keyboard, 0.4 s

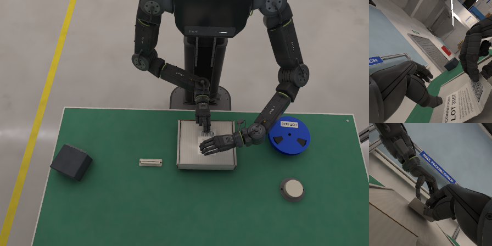R 82 1089 456, 3 58 -82, 0 -82 -58, 0, tips 14 34 105, 20 44 105, 5 43 105, -9 35 48, -18 35 44. L 80 1063 369, -65 74 -15, 72 67 17, 47, tips 13 -10 105, 18 -69 106, 4 -69 105, -11 -70 102, -23 -71 92. Base. Camera 1194, -1 91 41, 100 1 0

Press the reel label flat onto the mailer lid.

L> a6 f19
